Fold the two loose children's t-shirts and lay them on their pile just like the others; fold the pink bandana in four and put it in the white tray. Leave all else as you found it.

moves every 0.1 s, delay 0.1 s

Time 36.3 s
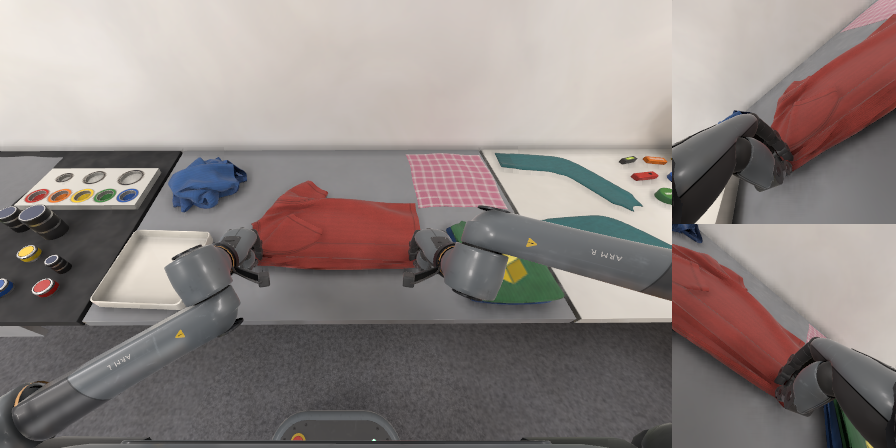C550 R546628329500599514500486599000t517543621i524558625m506557625r487551621e623557258 L453629329500599514500514401000t516456621i524443625m506443624r487448621e387593236 E500550

hold
R500500499 L500500499
R501500498t504523490i499483493m500491496r500502500 Lt504478489i499516493m500508496r500499500
R501500497t502508497i499492497m500496498r500505500 L499500498t502493497i499507497m500503498r500495500
Rt500494501i500500499m500501499r499508500 L499500497t501507502i500500499m500498500r499493500
R500499498t500488502i500504500m500504500r499508499 L499499497t500513502i500495500m500495500r499492500
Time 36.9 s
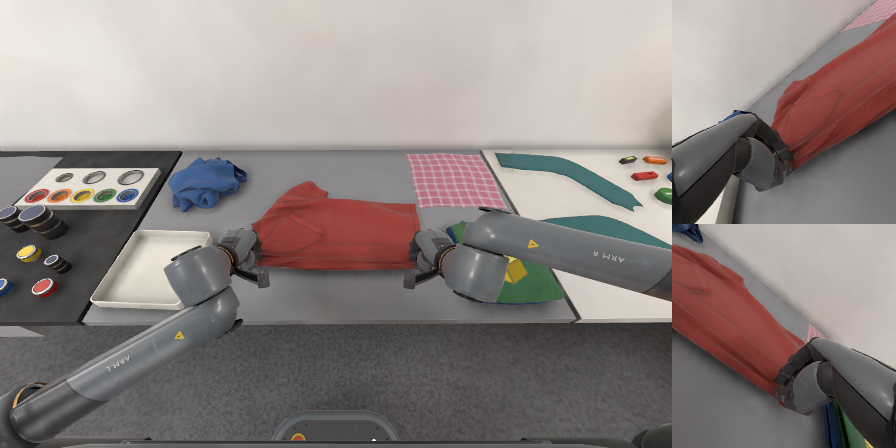C550 R547628328500599514500486599000t517543622i524558625m506558625r487554621e623556258 L452629328500599514500514401000t516456621i524442624m506443624r487446621e386593235 E500550

R501499497t500490502i500502500m500502500r500504500 L500498498499500501500t500512503i500497501m500497501r500495500
R501499497499500500500t500487501i501507500m500507500r499507500 L500498498t500512502i501493501m500494501r499493500
R500498498t500496501i500502500m500503500r500503500 L501498498t500504500i500497500m500497500r500496500
R500497499t500495500i501506500m500506500r499507500 L500498498t500505500i501494500m500494500r499493500
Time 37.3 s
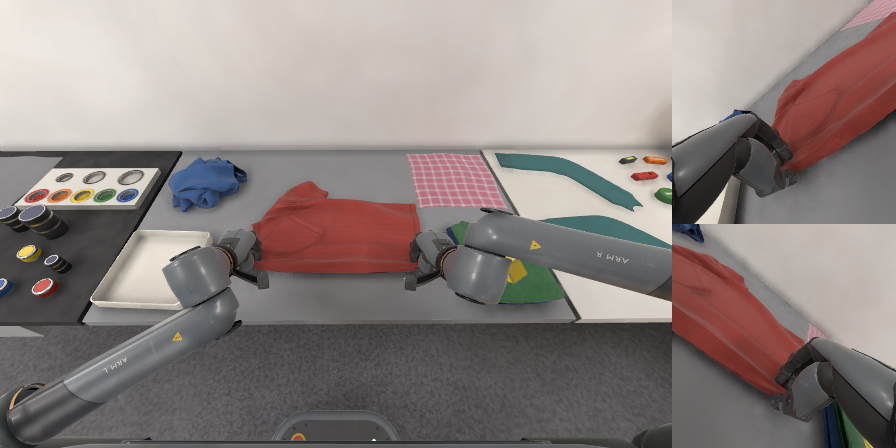C550 R547628327500599514500486599016t517530624i525562625m506562624r486562621e623556257 L452629327499599513500513401016t517470624i525437625m506437625r486438621e386593235 E500550

R500496499t500499500i500503500m500502500r500503500 L500496498t500500499i500499500m500499500r500499500
R500488498499500500500t500496500i501505500m500505500r499506500 L500489498498500500500t500505500i501495500m500495500r500495500
R500481499498500500500t500499500i500502500m500502500r500502500 L500481499t500502500i500499500m500498500r500499500
R500480501497500500500t500496500i500504500m500504500r500504500 L501479501497501500500t500505500i500495500m500495500r500495500e496493512
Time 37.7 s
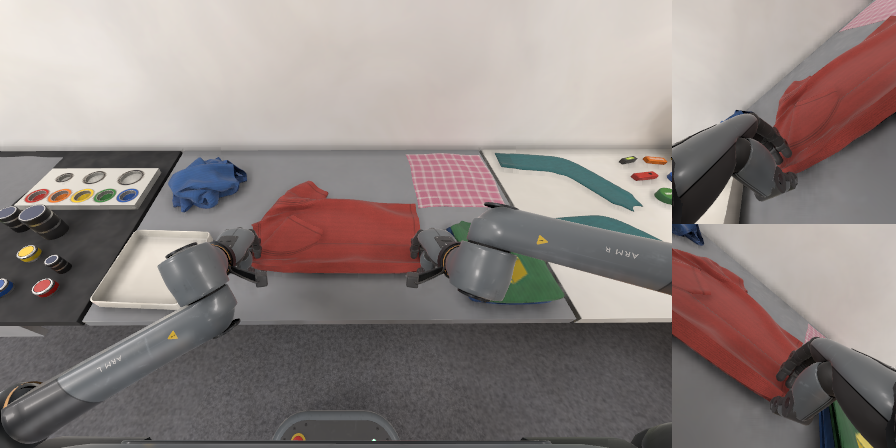C550 R547624327500599513500487599024t517526624i525567625m506567624r486567621e623554257 L452625327499599512500512401023t517473623i525433625m506433625r486433621e386592236 E500550

R500483503497500500500 L502482504497502500500e497493516
R500486511497500500500i500502500 L504484515497502500500t500503500
R500489519496500500500t500499500 L508486526496503500500
R501492527496500500500 L512488538496503500500
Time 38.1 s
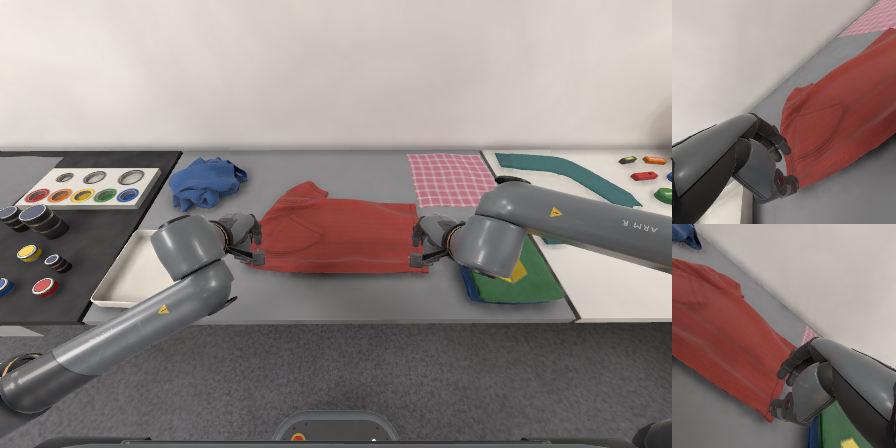C550 R547617330500600508500492600030t517524624i526570625m506570624r485570621e623550258 L454617331500600508497508400031t517477623i526429625m506429625r485429621e385590243 E500550

R501494532496500500500 L515490546497503500500
R500495535497500500500 L517492549497504500500
R500496535497500500500 L517494549497504500500
R500498533497500500500 L517496547498503500500
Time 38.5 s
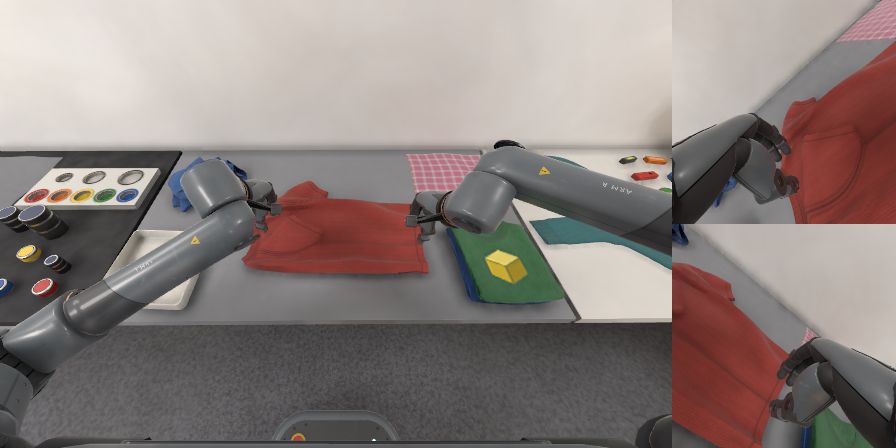C550 R547614343500600502500498600030t517523624i526570625m506570625r485570621e620553265 L460613350500600502492502400031t517477624i526429625m506429625r485429621e393591263 E500550

R500500531 L516499545499503500500
R499502530 L516502544499503500500
R500504529 L517504545500504499500
R500505529 L518505545501504499500
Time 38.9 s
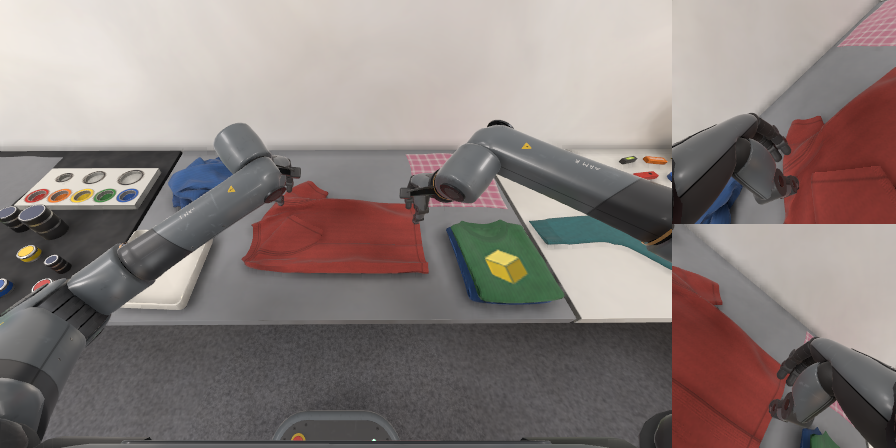C550 R547614357500600499500501600030t517523624i526570625m506570625r485570621e615557274 L468613370499600498487498401031t517477624i526429625m506429625r485429621e404588280 E500550

R500507528 L517507544501504500500
R500507524 L515509538501504500500
R500508520 L513511532501503500500
R500510514 L509513522501502500500
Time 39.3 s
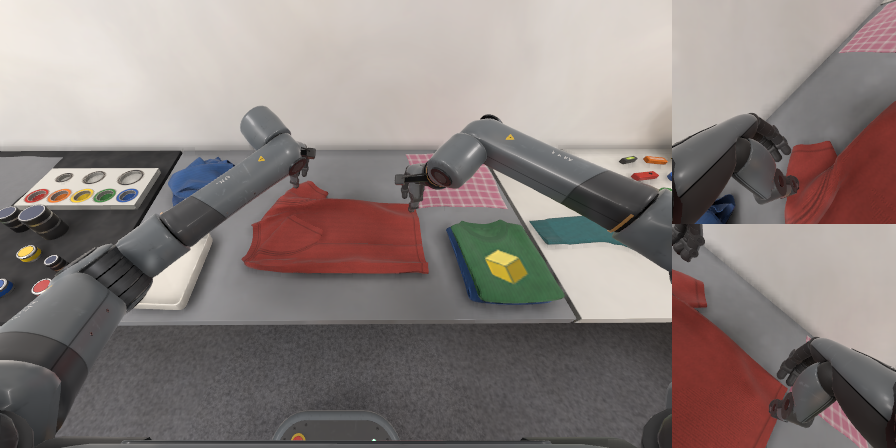C550 R547617368500600499500501600030t517523624i526570625m506570625r485570621e610561280 L475616388500600498481498402031t517477624i526429625m506429625r485429621e416584291 E500550

R500511509 L506514515
R500509505500500499500 L503514508
R499507502 L501512504
R499504500 L500507501
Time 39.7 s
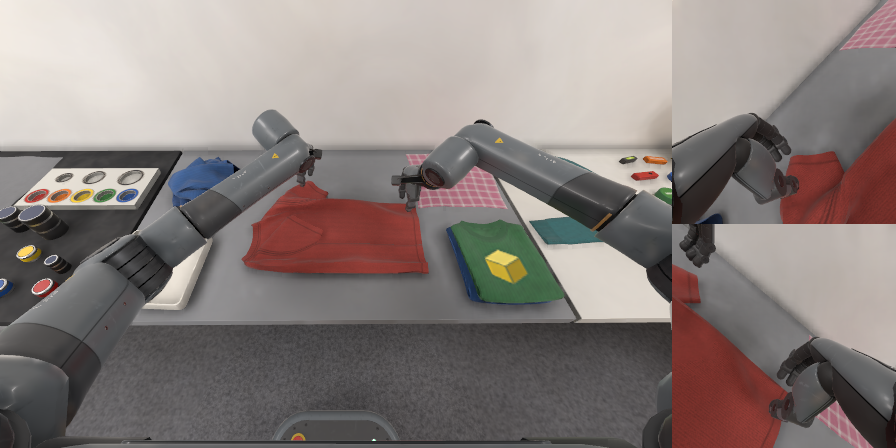C550 R547622372500600499500501600030t517523624i526570625m506570625r485570621e607563283 L478622394499600499479499402031t517477624i526429625m506429625r485429621e423583295 E500550

hold
hold
R501499500 L500500500
R501500500 L500501500
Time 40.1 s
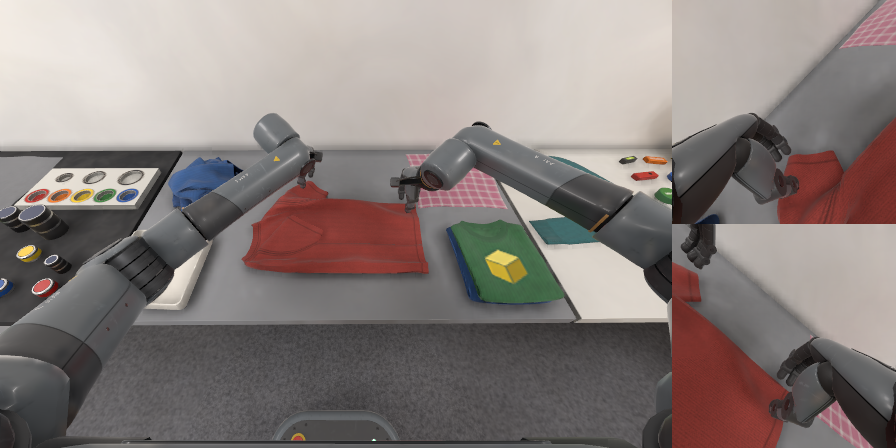C550 R547623372500600499500501600030t517523624i526570625m506570625r485570621e607564283 L478623394499600499479499402031t517477624i526429625m506429625r485429621e424583295 E500550

R500504500 L500505499
R500508500 L500509499
R500509500 L500511499
R500509500 L500511498
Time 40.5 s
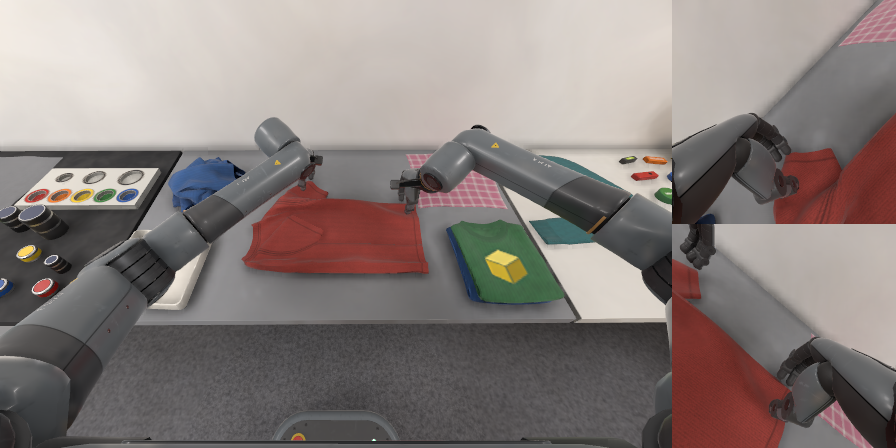C550 R547625372500600499500501600030t517523624i526570625m506570625r485570621e607564283 L478625394499600499479499402031t517477624i526429625m506429625r485429621e424584294 E500550

R500509500 L500511498
R500509500 L500510498
R500507500 L500507499
R500505500t500502500i500498500m500498500r500498500 L500505500t500498500i500501500m500501500r500503500
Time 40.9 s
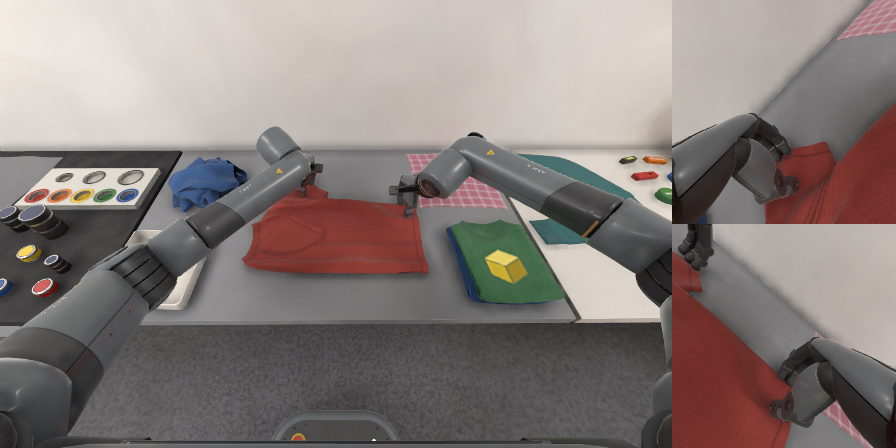C550 R547629373500600499500501600030t517523624i526570625m506570625r485570621e606566283 L478630393499600499479499402031t517477624i526429625m506429625r485429621e424586293 E500550

R500503500t501508498i500496499r501494500 L500504500t501494499i500503499m500502499r501506500
R500503500t501515497i499493499m500496499 L500504499t501489498i500506499m500503499
R500504500t502518495i499491497m500495498 L500505500t501488498i500506499r500504500
Rt501512497i500494499m500497499r500498500 Lt501492498m500502500
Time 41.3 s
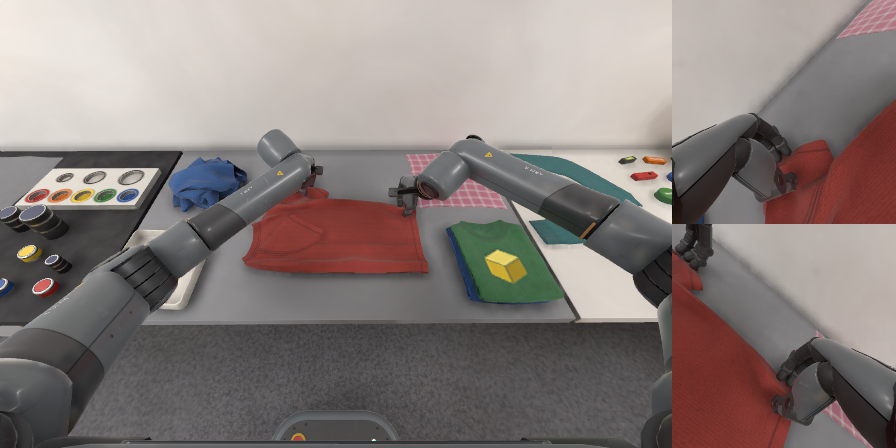C550 R547630373500600500500500600017t517533622i525565624m506567624r486565621e606566283 L478631393500600500479499402021t517470622i525433624m506432624r486434621e425586293 E500550

Rt500503500i500498500m500498500r500497500 L500504500500500500500t500497500r500502500
R500503500t499496502i500502501m500500501 Lt500502501m500501501r500502500
R500504500500500500500t499494502i500502501r500497500 L499504499t499504502i500499501r500502500
Lr500502500
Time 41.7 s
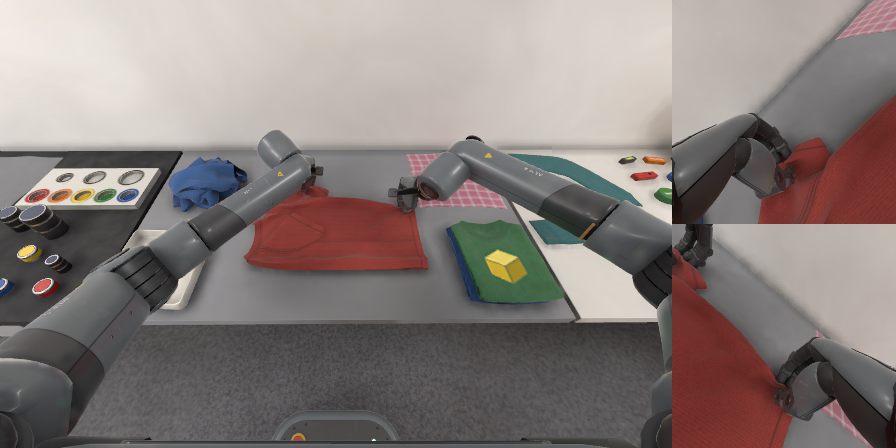C550 R547630373500600500500500600008t518538621i525561623m506564623r486562621e606567283 L478631393500600500479500402014t518466622i525436624m506434624r486437621e425587293 E500550

Rt499495502i500502501r500498500 L499505500r500502500
Rt499495502i500503501 Li500501500m500501500r500502500
Rt500495502m500501501r500501500 Lt500503500i500499500r500499500
Rt500494501m500500501r500503500 Li500499500r500498500
Rt500494501i500502501r500504500 Lt500504501m500500501r500496500
Rt499496501i500501501m500499501r500501500 Lt500502501i500501501m500501501r500499500
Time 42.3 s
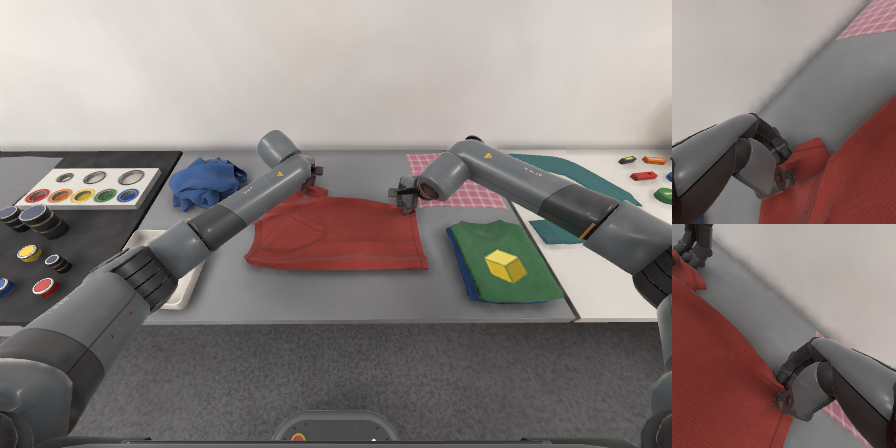C550 R547630373500600500500500600012t517535622i525562624m506564624r486561621e606567283 L478631394500600500479500402015t517467623i525436624m506435624r486438621e425587293 E500550

Rt500501500m500501500r500497500 Lt500498500i500501500r500502500
Rt501511497i500496499m500498499 Lt501486496i499508498m500504499r500504500
R500505500t502520493i499491497m500495498 Lt502476491i499514495m500507497r500504500
R500504500t502522491i499488496m500493498 Lt503476490i499513495m500507497
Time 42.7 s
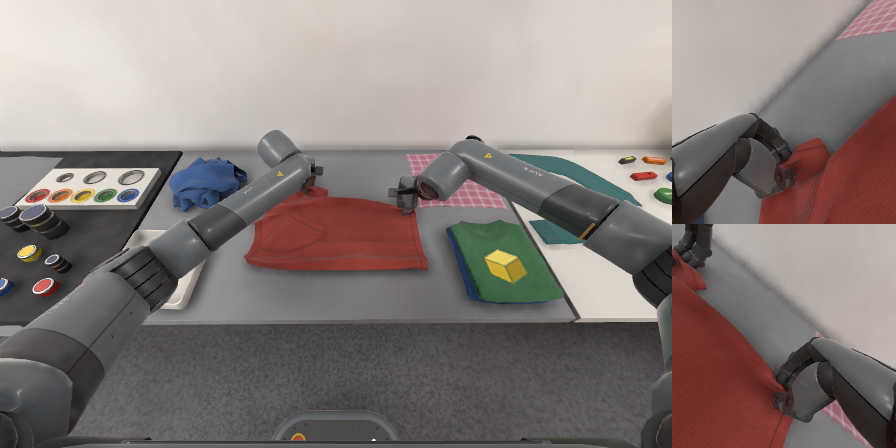C550 R547630373500600500500500600011t517535622i525562624m506564624r486561621e606567283 L478631394500600500479500402011t517465622i525438624m506437624r486438621e425587293 E500550

Rt503521490i499487495m500493498r500499500 L499504500t503481492i499511496m500505499r500502500
R501504500t503521490i499487495m500493498 Lt503480490i499513495m500506498
R501504500t503521489i499485494r500498500 L499505500t504478489i499515495m500507498r500502500
Rt503522489m500492497r500498500 Lt504477488i499516494m500508498r500502500
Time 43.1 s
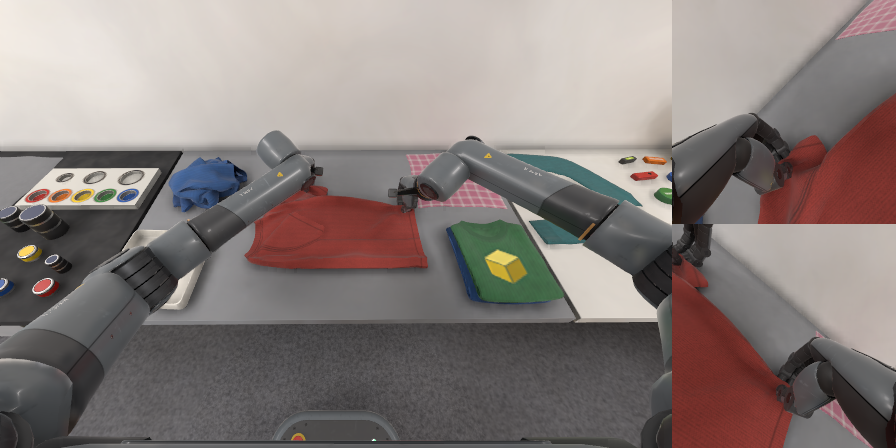C550 R547630373500600500500500600000t518545620i525559623m506560623r486559621e606567283 L478631393500600500479500402000t517457620i525441623m506440623r486441621e424587293 E500550

Ri499484494r500498500 Lt504477488r500502500
Rr500498500 Lt504476487i499517493m500508497r500502500
R501505500t504522488i499483493m500492497 Lt504475487r500502500
Rm500491497 Lm500508497
Rt504523488r500499500
Li499518493r500501500
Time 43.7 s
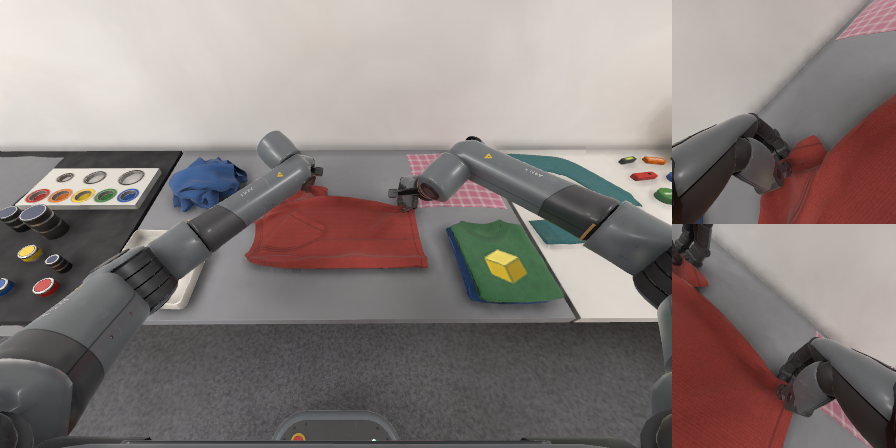C550 R547630373500600501500499600000t517546620i525559623m506559624r487556621e606567283 L478631394500600501479501402000t517457620i525442624m506441623r487445621e425587293 E500550

Ri499482493r500499500
hold
Rm500491496 Lt505474487m500509497r500501500
R501503500r500499500 L499502500
R501501500 L498498500499499500500i498518492
R501498501t505524487 L497491500499498500500i498519492m500509496r500501500
R501495501 L496484500499497500500t505473486m500510496
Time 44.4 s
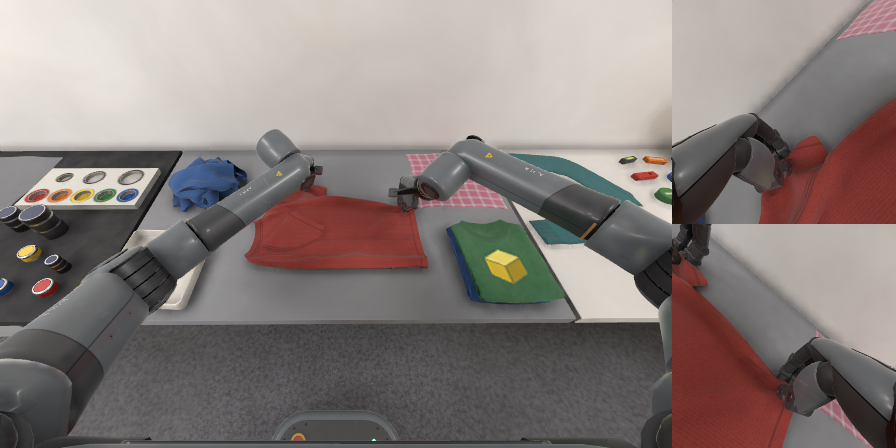C550 R547629373500600500500500600000t517546620i525559624m506559624r487555621e606566283 L477630393500600500480500402000t517457621i525441624m506442624r487446621e424587293 E500550

R500493500 L496481499500497500500
R500493500 L496481498500497500500i498520492r500501500
R500494499i498481492 L495483497501498500500m500510495
R500494499502500500500 L496483496502498500500i498521491r500501500
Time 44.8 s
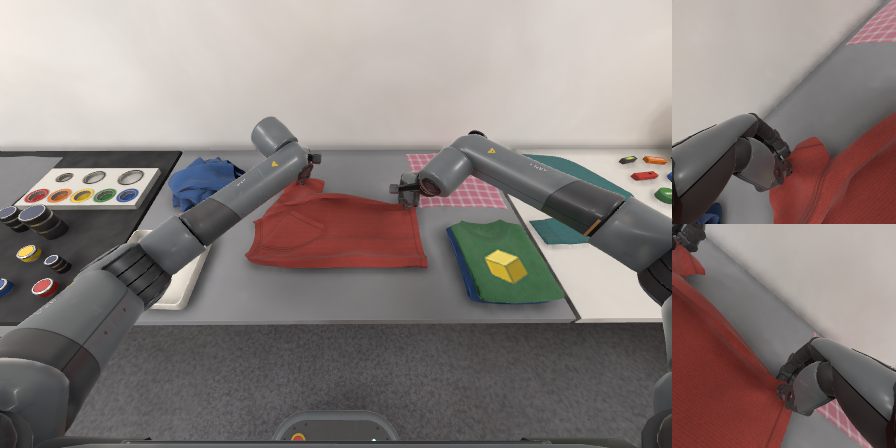C550 R547627373500600500500500600000t517546620i525559624m506559624r487555621e606565283 L476622392500600500484500401000t517457621i525442624m506442624r487447621e423585293 E500550

R500495499503500500500 L495483493503497500500t505472485m500511495r500501500
R500495498503500500500m500490496 L495482491503497500500
R500495497503500500500 L496483490503497500500
R501496497503500500500 L496485489503498500500
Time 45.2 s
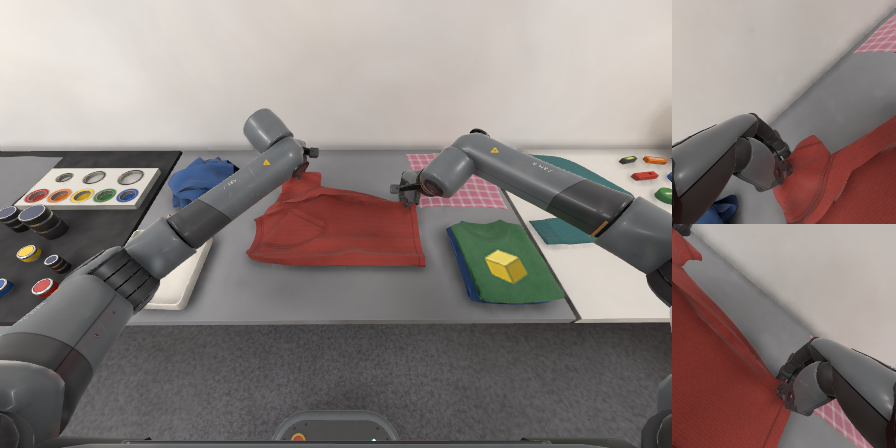C550 R547624372500600504500496600000t517546620i525559624m506559624r487555621e607564282 L474615389500600504488504401000t517457621i525442625m506442624r487448621e419585291 E500550

R500497498503500500500 L496487489503498500500
R500497498504500500500r500499500 L497488488503497500500
R501497497504500500500 L496490487503497500500
R502497496504500500500 L497490486504497500500
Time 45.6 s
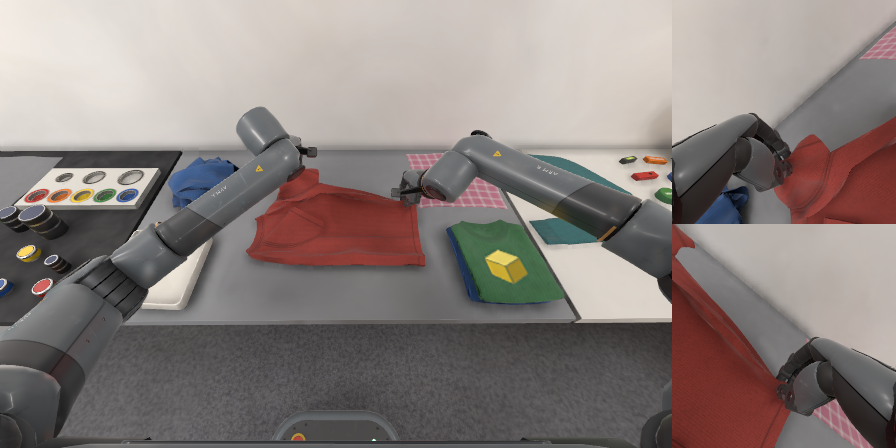C550 R547623371500600509500491600000t517546620i525559624m506558624r487554621e609564280 L472609384500600509492509401000t517457621i525442625m506442625r487448621e415587288 E500550

R501498495504500500500 L497491484504497500500e489503491
R501498496504500500500 L497492484504497500500
R501498496504500500500 L497494483504497500500
R500498496504500500500 L497494482504497500500
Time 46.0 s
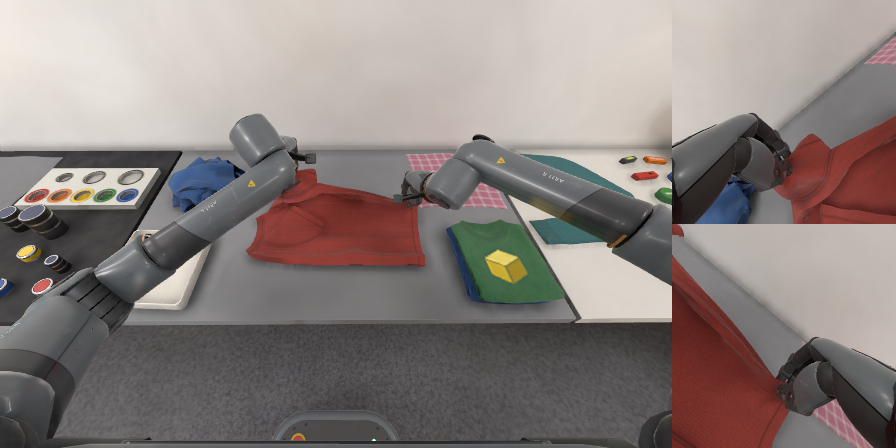C550 R547622370500599515500485599000t517546620i525559624m506558624r487554621e611563278 L471605378500599516497516401000t517457621i525442625m506442625r487448621e410589284 E500550

R500499496503500500500 L497495484503498500500
R501499497502500500500 L498497488502499500500
L499499494
hold
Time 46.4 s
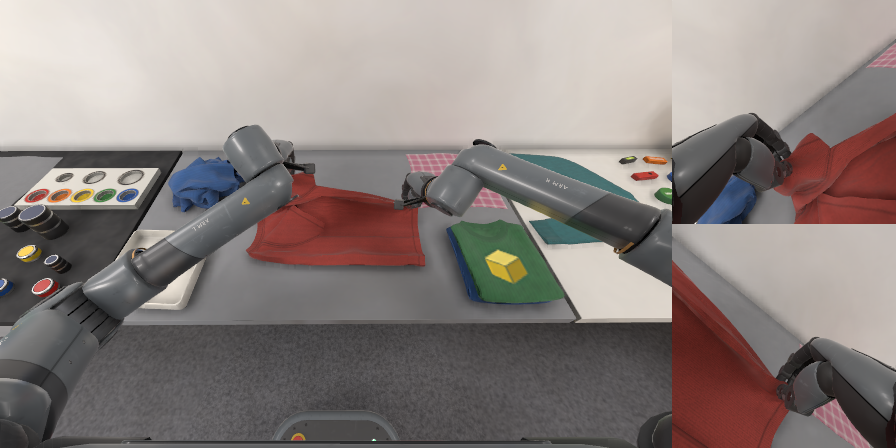C550 R548621369500598520500480598000t517546620i525559624m506558624r487554621e613563276 L470604372500598520499520402000t517457621i525442625m506442625r487448621e407591280 E500550

hold
hold
hold
R500500499501500500500 L500500496
R499500498 L501501492501499499500
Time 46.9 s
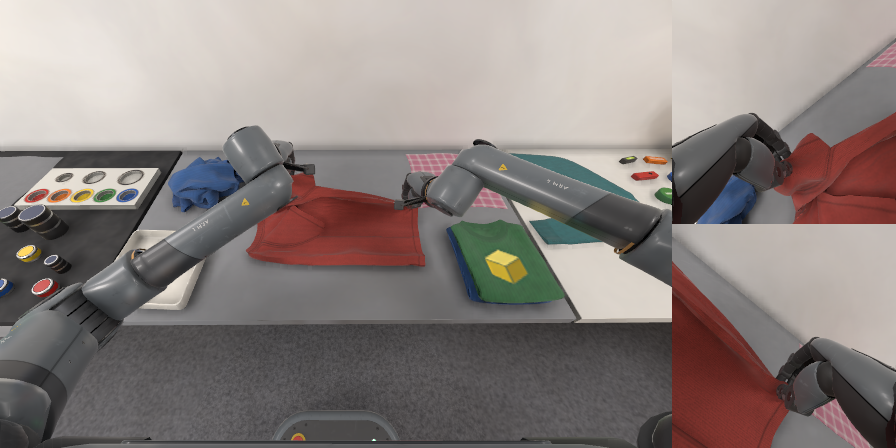C550 R548621369500598519500481598000t517546620i525559624m506558624r487554621e613563276 L470604372499598520499520402000t517457621i525442625m506442625r487448621e407591279 E500550

R499500496502500500500 L501502488503499499500
R499500495 L501503485503500500500
R499500494502500500500 L501504484503500500500
R500501495502501500500 L501506485503500500500
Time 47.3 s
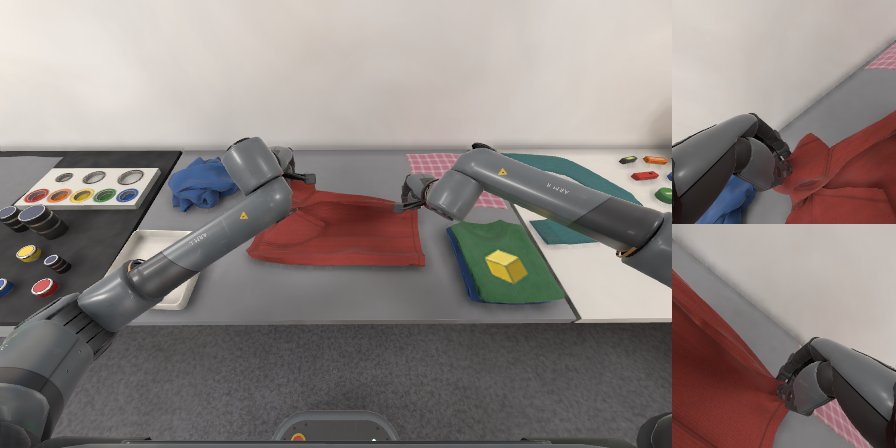C550 R547621367500598522500478598000t517546620i525559624m506558624r487554621e613563275 L471605367500597523500523403000t516457621i525442625m506442625r487448621e405593276 E500550

R500501495502500500500 L501507485503500500500
R499501496503500500500 L501507485503500500500
R499501495 L501507486503500500500e493503488
R499501495502500500500 L501507487503500500500
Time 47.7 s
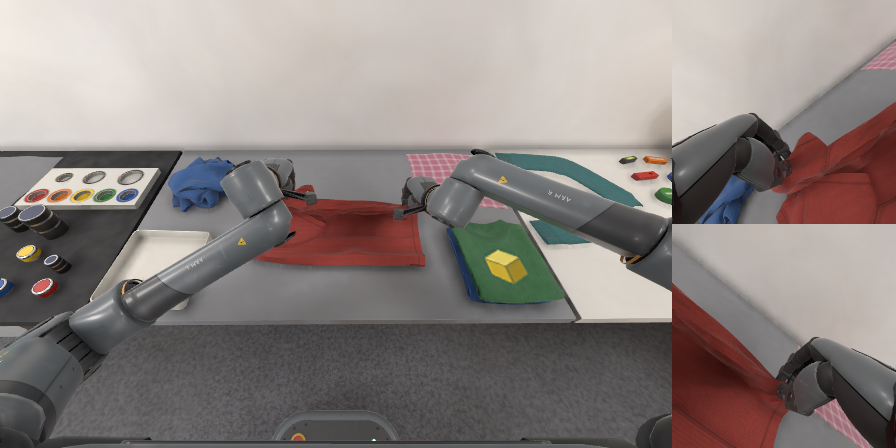C550 R547622365500597525500475597000t517546620i525559624m506558624r487554621e614563273 L471607361500596528500528404000t516457621i525442625m506442625r487448621e403596270 E500550

R500501496502500500500 L501509488503500500500
R499502496502500500500 L501511488503500500500
R499503496 L500511489503500500500
R500503496502500500500 L500512489503500500500
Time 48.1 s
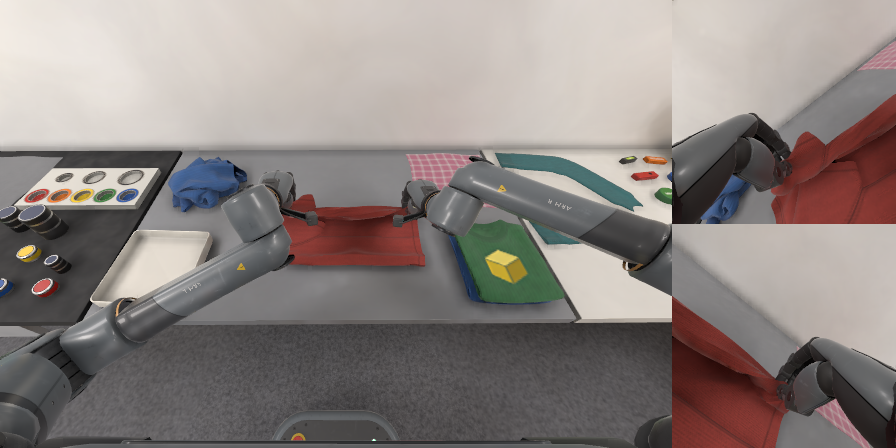C550 R546622364500596528500472596000t517546620i525559624m506558624r487554621e615564271 L472611355500595532500532405000t516456621i525442625m506442625r487448621e401598264 E500550

R500503496502500500500 L500513489503500500500
R500503496502500500500 L501513489503500500500
R500503496502500500500 L501513490502500500500
R500503496502500500500 L500513490502500500500
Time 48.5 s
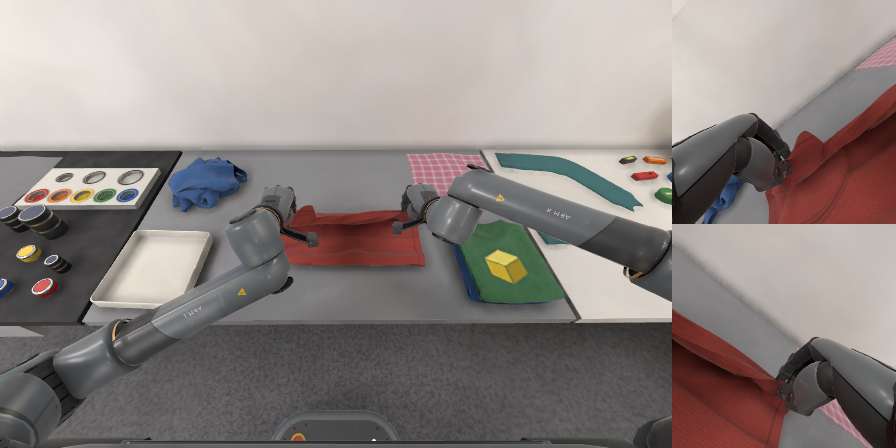C550 R546624362500595531500469595000t517546620i525559624m506558624r487554621e616565270 L472616351500593537500537407000t516456621i525442625m506442625r487448621e400600258 E500550

R500503496502500500500 L500513491502500500500
R500504496 L500513491502500500500
R500504496501500500500 L500511493
R500503497501500500500 L500508495501500500500e497499495
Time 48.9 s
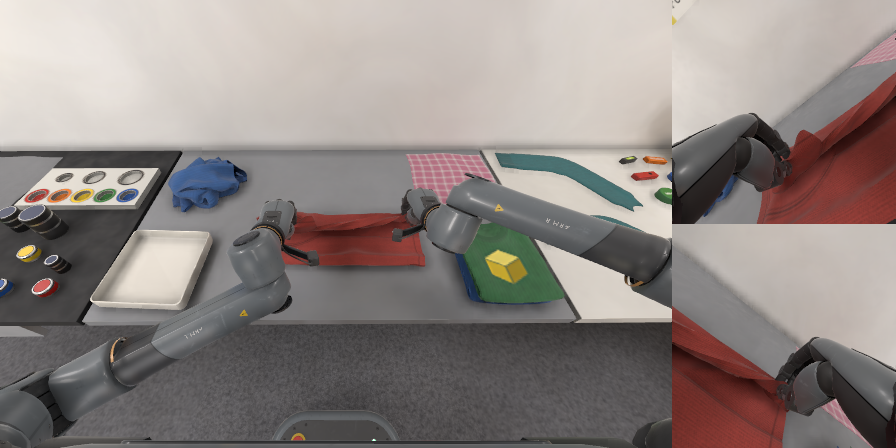C550 R546625360500594533500467594000t517546620i525559624m506558624r487554621e616566269 L472622347500592539500539408000t516456621i525442625m506442625r487448621e399602253 E500550

hold
hold
hold
hold
hold
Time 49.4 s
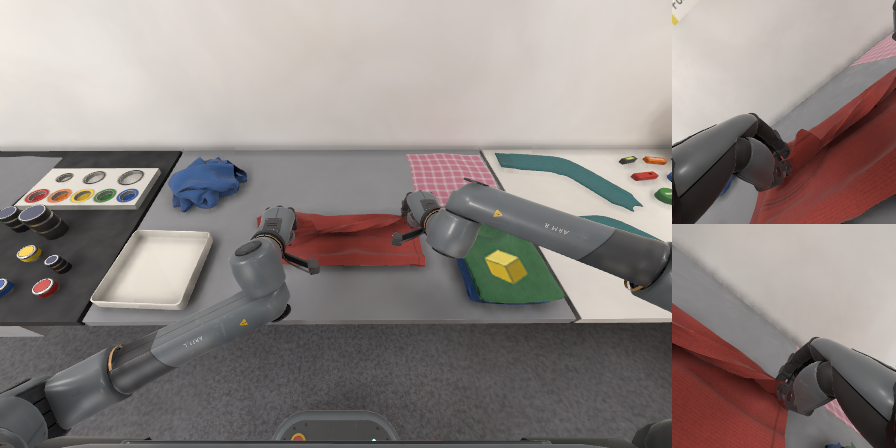C550 R546626360500594534500466594000t517546620i525559624m506558624r487554621e616566268 L472624345500592540500540408000t516456621i525442625m506442625r487448621e398602252 E500550

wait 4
Rt504521490i499483494m500491497 Lt504476488i498519492m500510495
R500500500499500500500t504519491i499484494m500492497 L499501500499500500500t502489496i499511496m500505498r500497500
R500499500497500500500t503512495i499488496m500494498r500502500 L499501500497500500500t501504501i500502499m500500499r499494500
R500499500496500499500t501499500i500496498m500499499r500505500 L499500500496500500500t501509502i500499500m500499500r499493500
R500500499496500499500t500488503i500503500m500503500r499508500 L500500499496500500500t500513502i500496500m500496500r499493500
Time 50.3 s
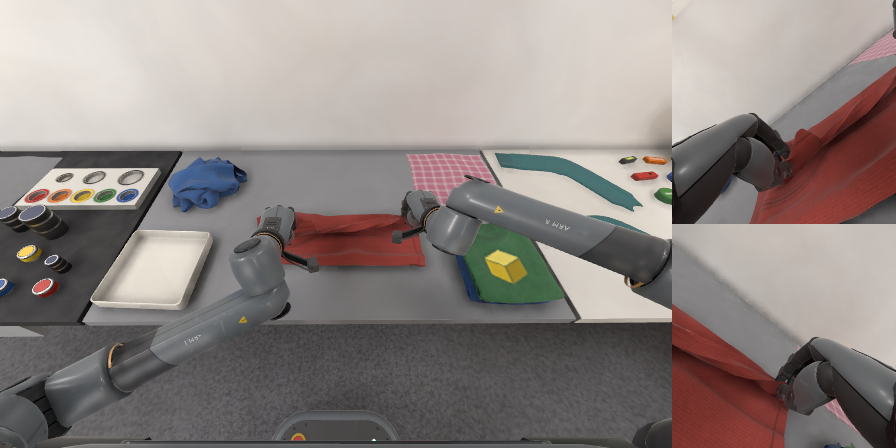C550 R546626360500595532500468595000t517545621i525559624m506558625r487555621e616566269 L472624345500593538500538407000t517459622i524442624m506442624r487444621e398602252 E500550

R500500499496500500500t500488503i500502500m500502500r500505500 L500501498497500501500m500497500r500496500
R501499499496500500500t500483503i501507501m500507500r499507500 L500500497497500501500t500508501i501494500m500494500r499494500
R500499498496500500500t500493501i500503501m500502500r500502500 L500500497496500500500t500502500i500498500m500498500r500498500
R500499497495500500500t500493500i501506500m500506500r499506500 L500499497495500500500t500504500i500495500m500495500r499494500
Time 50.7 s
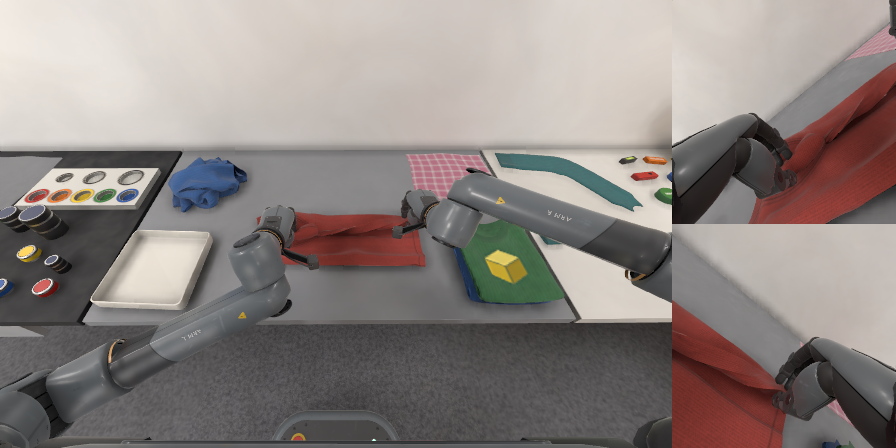C550 R546626359501597526500474597016t517530624i525563625m506563625r486562621e616565270 L471625344500594533500533406017t517471624i525437625m506437624r486437621e399602253 E500550

R500499496494500500500t500500499i500501500m500501500r500502500 L500499496493500500500t500501500i500498500m500498500r500498500
R500499495493500500500t500495500i501506500m500506500r499506500 L500500493492500500500t500505500i501495500m500494500r499494500
R500499494492500500500t500499500i500502500m500502500r500502500 L500500491493500500500t500502500i500498500m500498500r500498500
R500499494494500500500t500495500i500505500m500505500r500505500 L500499491494500500500t500505500i500496500m500495500r500495500
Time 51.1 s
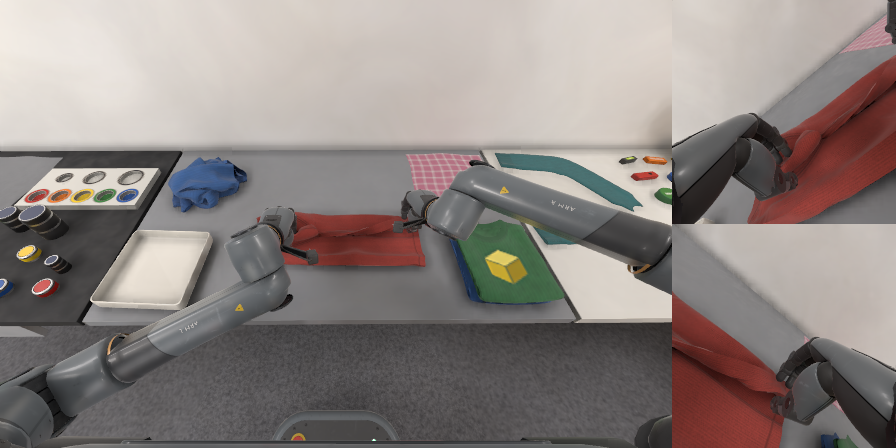C550 R546626357500599516500484599024t517527624i525567625m506567625r486567621e616563271 L471625342500597523500523403024t517474624i525433625m506433625r486432621e399601255 E500550

R500499495496500500500 L500500493495500500500i500497500
R500499497497500500500m500503500 L500500496
hold
hold
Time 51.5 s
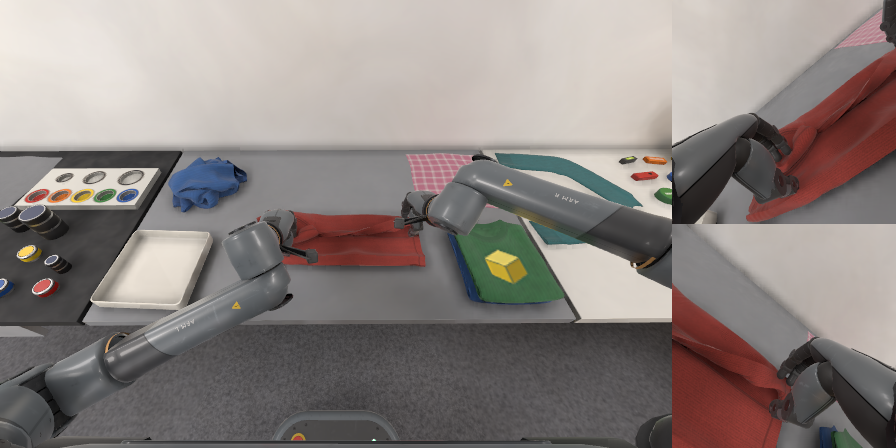C550 R546625355501599510500490599031t516523623i526571625m506571625r485571621e616562271 L471625339500598517500517402031t517477624i526429625m506429625r485429621e399601255 E500550

L500500500
L500500500499500500500
R499501500498500500500 L501501501496500500500
R498501501495500500500 L501501503493500500500
R498501502491500500500 L502501504488500500500
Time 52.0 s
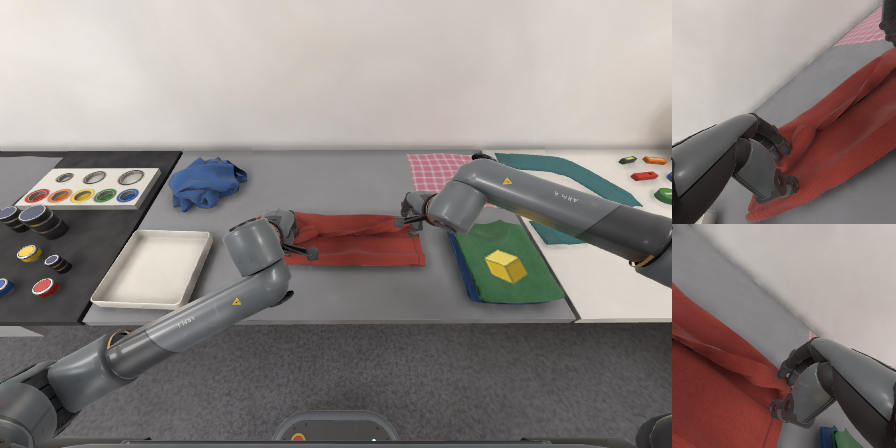C550 R546625355500600508500492600032t516523623i526571625m506571625r485571621e615562272 L472625339500599513500513401032t517477624i526429625m506429625r485428621e400601256 E500550

R497501502488500500500 L503502504485500500500
R497500500488500501500 L505502503484500500500
R499500498489500501500 L505502501486500500500e510496519
R500500494490500500500 L506501496489500500500
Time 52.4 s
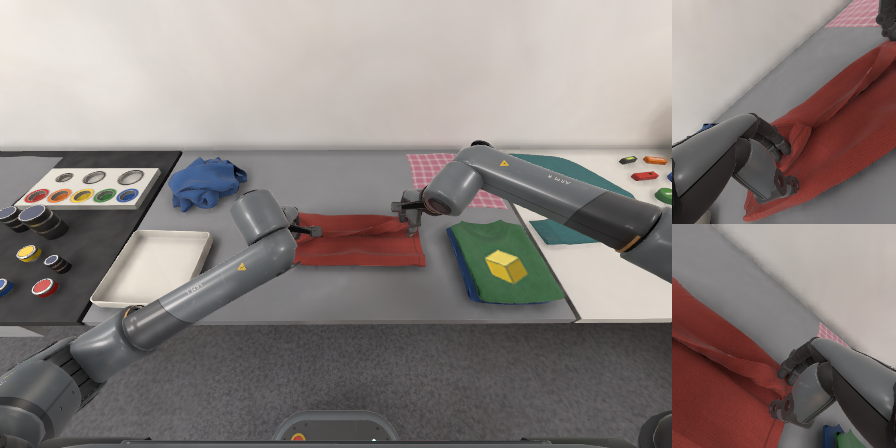C550 R545626354500600492500508600032t516523623i526571625m506571625r485571621e613562276 L473626340500600492500492400032t517477624i526429625m506429625r485428621e404601263 E500550

R500499489491500500500 L506501491491500500500
R500499486492500500500 L506501488492500499500
R500500485493500500500 L506500487493500500500
R500500485 L506499486496500500500
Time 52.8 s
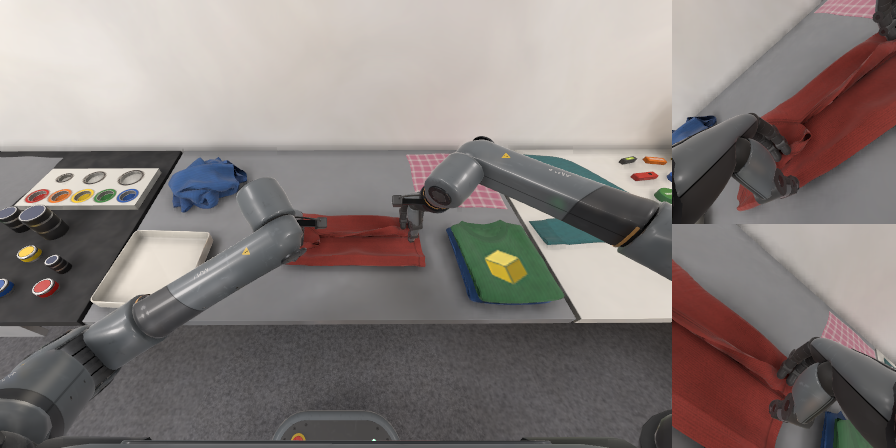C550 R545626349499598478500522598032t516523623i526571625m506571625r485571621e612562277 L476627335500598478500478402032t517477624i526429625m506429625r485428621e407601267 E500550

R501500485 L505499486
R500499486 L504499486
R500499487 L503498487
R499498489501500500500 L502497489501500500500
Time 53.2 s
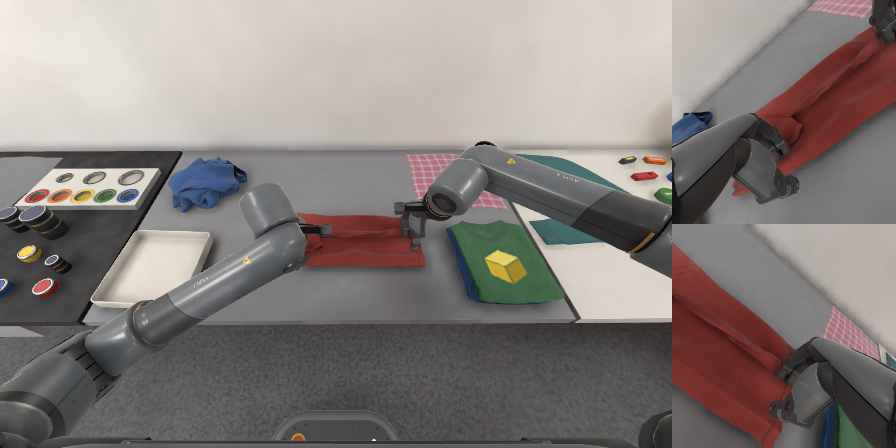C550 R545626343499597477500523597032t516523623i526571625m506571625r485571621e614560275 L478626329500597476500476403032t517477624i526429625m506429625r485428621e408602266 E500550

R500496491502500500500 L501495492502500500500
R500491493503500500500 L500491493503500500500
R500487494503500500500 L500488493504500500500
R500488496503500500500 L500489495503500500500
